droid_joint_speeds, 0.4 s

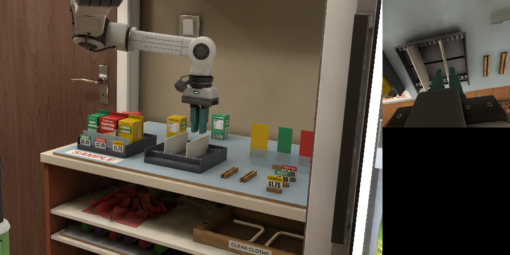R joints -49 72 103 112 -68 -85 -66, 694 -71 111, 0 0 -100, -1 -100 0, 16. Torso joints 558. Base. Camera -579 -747 436, 85 47 -22, 49 -87 4

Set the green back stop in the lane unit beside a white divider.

[0.28, 0.13, -0.18, -0.15, -0.20, -0.05, 0.50, 0.83, 0.000, 0.000, 0.000, 0.000]
